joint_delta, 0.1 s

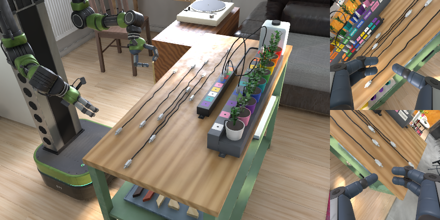R joints 27 2 101 39 -107 7, 551 -303 908, 72 22 -66, 61 -66 45, 27, tips 0 -23 129, 12 21 131, -12 21 131. L joints -3 -5 108 32 -86 25, 563 113 911, 77 -20 -60, -58 -61 -54, 27, tips 0 23 129, 12 -21 131, -12 -22 130. Torso joints 677. Base. Camera 1270 -997 1627, -40 69 -61, 88 47 -6

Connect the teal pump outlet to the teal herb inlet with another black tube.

R412555437335483456499t500500500i500500500m500500500 L523582411366397388499t500499500i500499500m500500500 B500500500
